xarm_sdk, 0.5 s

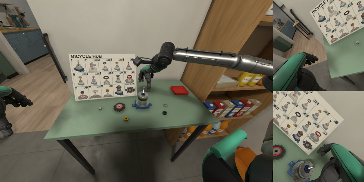R 511 -270 168, 0 -1 -100, 100 -8 0, 84, tips 15 -3 124, 24 97 125, 6 97 125, -10 40 66, -21 39 59. L 451 213 194, 0 0 -100, -100 0 0, 96, tips 15 12 123, 21 -106 124, 4 -106 125, -13 -107 122, -28 -104 102. Base. Camera 143 -37 449, 71 -36 -61, -41 -91 6
right.set_servo_cartesian([510.8, -270.1, 167.7, 179.8, 0.4, 85.6])
right.set_gripper_position(747)
right.move_thumb(15.0, -2.7, 124.2)
right.move_index(24.2, 96.7, 125.3)
right.move_middle(6.0, 96.6, 125.3)
right.move_ring(-9.8, 40.1, 66.4)
right.move_little(-21.0, 39.1, 59.5)
left.set_servo_cartesian([450.8, 212.8, 194.4, 179.9, 0.3, -90.0])
left.set_gripper_position(850)
left.move_thumb(15.1, 12.0, 123.1)
left.move_index(21.1, -105.7, 124.2)
left.move_middle(4.0, -106.2, 125.3)
left.move_ring(-12.5, -106.9, 121.5)
left.move_little(-28.1, -104.4, 102.2)
base.move(0.0, 0.0, 0.0)

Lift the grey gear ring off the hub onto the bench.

right.set_servo_cartesian([510.5, -269.0, 125.8, 179.7, 0.3, 85.8])
right.set_gripper_position(611)
right.move_thumb(15.2, 5.8, 124.3)
right.move_index(24.1, 89.8, 125.3)
right.move_middle(6.0, 89.9, 125.3)
right.move_ring(-9.9, 40.0, 65.9)
right.move_little(-21.2, 39.2, 59.3)
left.set_servo_cartesian([450.8, 212.6, 194.5, 180.0, 0.3, -90.0])
